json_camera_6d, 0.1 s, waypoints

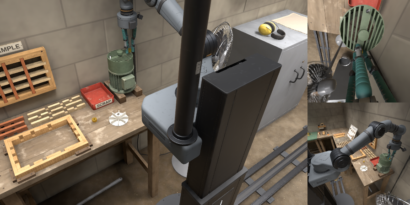R -135 -291 1382, -1 77 64, -100 -3 2, 24. Base. Camera 915, 1 -77 -64
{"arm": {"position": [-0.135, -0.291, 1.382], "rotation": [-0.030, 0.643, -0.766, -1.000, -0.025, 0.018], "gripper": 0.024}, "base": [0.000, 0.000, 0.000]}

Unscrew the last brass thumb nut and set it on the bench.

{"arm": {"position": [-0.135, -0.290, 1.382], "rotation": [0.012, 0.643, -0.766, -1.000, 0.002, -0.015], "gripper": 0.023}, "base": [0.000, 0.000, 0.000]}
